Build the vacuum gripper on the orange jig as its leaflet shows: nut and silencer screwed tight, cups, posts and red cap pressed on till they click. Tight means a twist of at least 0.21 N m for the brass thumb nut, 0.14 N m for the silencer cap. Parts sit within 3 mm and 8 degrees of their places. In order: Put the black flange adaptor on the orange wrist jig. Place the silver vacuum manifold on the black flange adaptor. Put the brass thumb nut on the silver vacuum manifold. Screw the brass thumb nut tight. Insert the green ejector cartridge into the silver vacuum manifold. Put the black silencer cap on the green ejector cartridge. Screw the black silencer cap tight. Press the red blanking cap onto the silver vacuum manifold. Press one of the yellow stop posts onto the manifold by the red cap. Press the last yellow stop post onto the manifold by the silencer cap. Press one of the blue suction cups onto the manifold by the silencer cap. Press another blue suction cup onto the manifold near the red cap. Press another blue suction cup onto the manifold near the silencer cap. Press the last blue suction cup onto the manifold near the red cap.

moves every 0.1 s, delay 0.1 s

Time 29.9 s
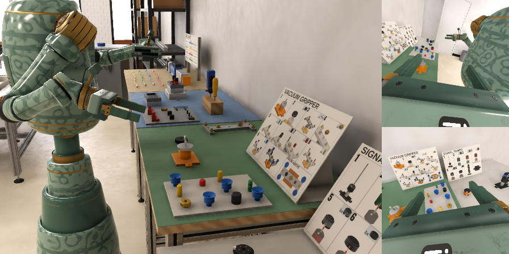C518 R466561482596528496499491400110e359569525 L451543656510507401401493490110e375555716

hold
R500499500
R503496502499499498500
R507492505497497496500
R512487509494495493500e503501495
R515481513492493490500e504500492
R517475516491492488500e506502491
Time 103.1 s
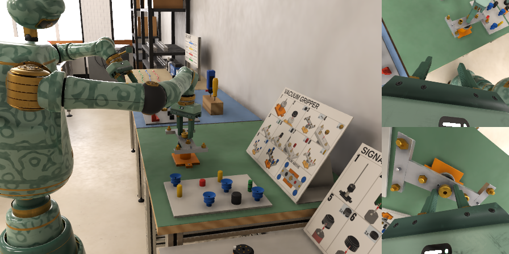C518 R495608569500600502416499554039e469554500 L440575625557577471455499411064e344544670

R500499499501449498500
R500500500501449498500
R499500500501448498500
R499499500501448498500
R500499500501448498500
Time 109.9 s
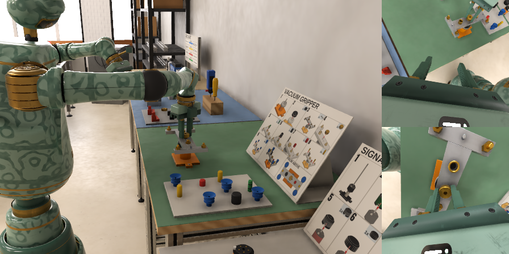C518 R495608568499600503575499566027e470545500 L440575625557577471455499411064e344544670

hold
R499499500
R499499500500498500500
R500499500500482500500
R500500500501462499500
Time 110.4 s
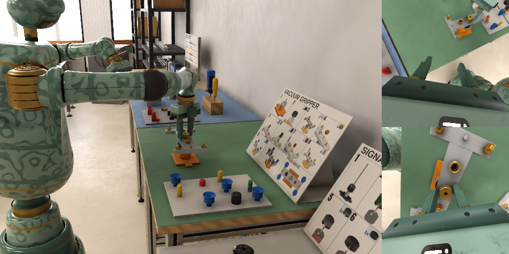C518 R495608569499600502571499570039e470545500 L440575625557577471455499411064e344544670

R500500500501451498500
R500500499501449498500
R500499499501449498500
R499499499501448499500
R500500500501448498500
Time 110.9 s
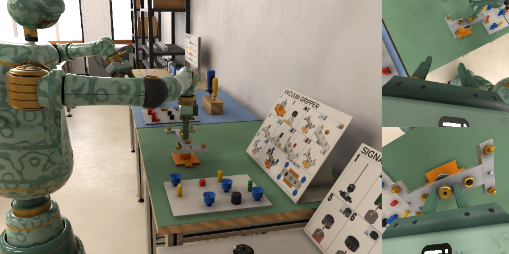C518 R495608569499600502487498599039e470550500 L440575625557577471455499411064e344544670

R500500500501448498500
R499500500501449498500
R499500500501449498500
R500500499501448498500
R500499499501448498500
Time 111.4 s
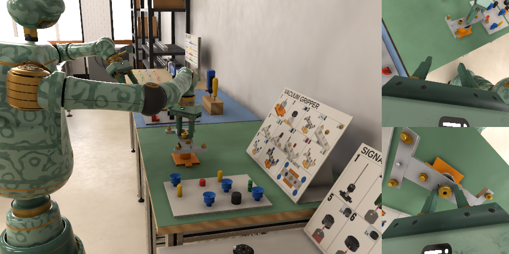C518 R495609569499600502410498544039e469555500 L440575625557577471455499411064e344544670

R500499500501449498500
R500500500501449498500
R500500500501448498500
R500500500501448498500
R499499500501449498500
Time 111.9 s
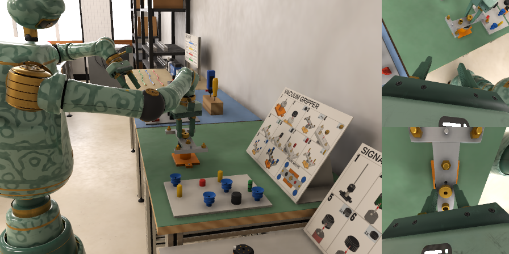C518 R495608569499600502419501442039e467560501 L440575625557577471455499411064e344544670

R499500500501448498500
R500499500502449498500
R500500499501448498500
R500500499501449498500
R500499500501449498500
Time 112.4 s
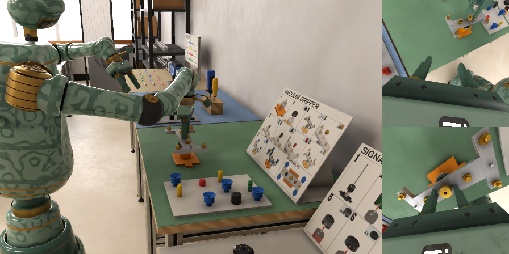C518 R495609569499600502493502400039e466564502 L440575625557577471455499411064e344544670

R499500500501448498500
R499500500501448498500
R500499500502448498500
R500499499502449498500
R500500499501449498500
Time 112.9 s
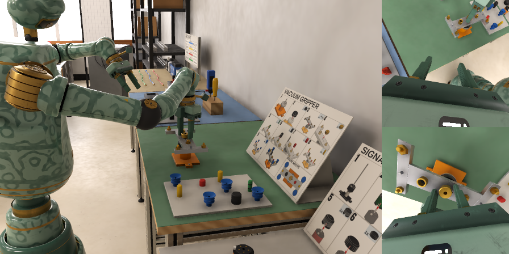C518 R495608569499600503585502447039e465568503 L440575625557577471455499411064e344544670

R500500500501450498500
R500500500501466499500
R499500500500486499500
hold
hold
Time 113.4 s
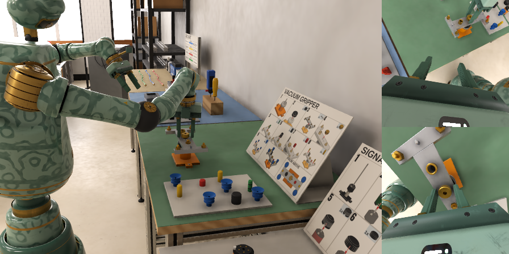C518 R495609569499600502600501495039e464569504 L440575625557577471455499411064e344544670

R500499500500501500461
hold
R500499499500500500500
hold
R500499499500501500500
R500499499500516501500
R500499499500535502500
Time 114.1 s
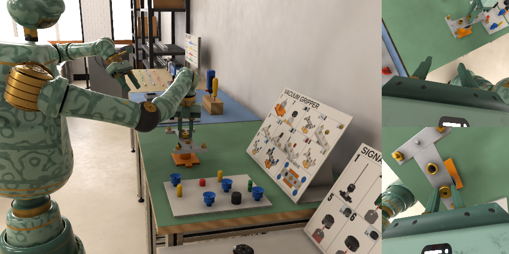C518 R495609569499600502600501494027e464569504 L440575625557577471455499411064e344544670

R500499499499545502500
R500499499499548503500
R500499500499548504500
R500499500499548504500
R500499500500548503500
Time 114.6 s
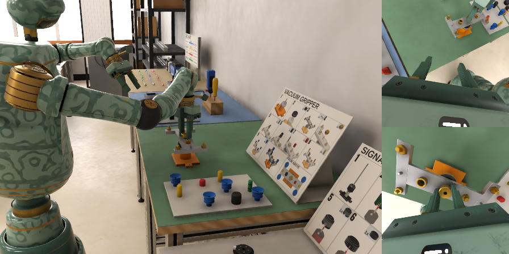C518 R495609569500600502559501419027e465566503 L440575625557577471455499411064e344544670

R500499500500548503500
R500499500500548503500
R499499500500548503500
R499499500500548502500
R499499500500548502500
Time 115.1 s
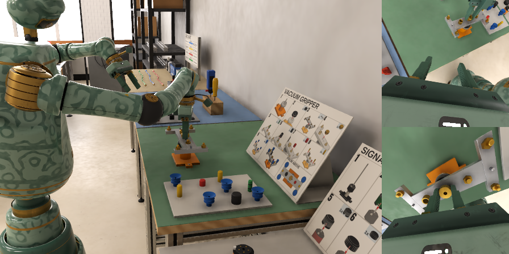C518 R495609569500600502482501402027e467563502 L440575625557577471455499411064e344544670

R499499500500547502500
R499499500500547502500
R499499500500541502500
R499499500499533502500
R499499500499529502500
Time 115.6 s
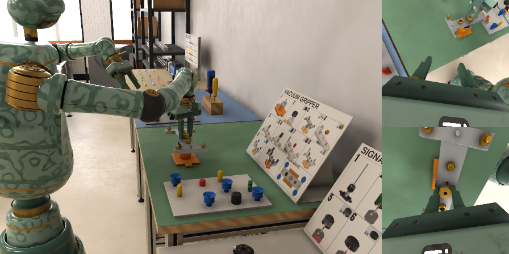C518 R495609568500600503414502450027e468560500 L440575625557577471455499411064e344544670

R499499501499528502500
R499499501499527502500
R499499501500527503500
R499499501500528503500
R499499501499528503500
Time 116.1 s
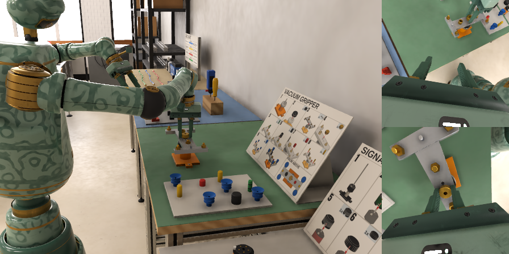C518 R495609568501600502400500501027e468557500 L440575625557577471455500411064e344544670

R499499501499528503500
R499499501500527502500
R499499501500522502500
R499499501500515502500
R499499501500510502500
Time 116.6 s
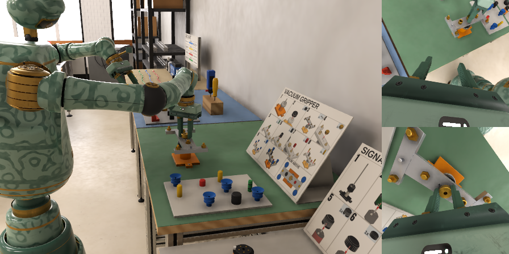C518 R495609568501600502414500550027e469555500 L440575625557577471455499411064e344544670

R500500500500498500500
hold
hold
hold
hold
R500500500500510500500
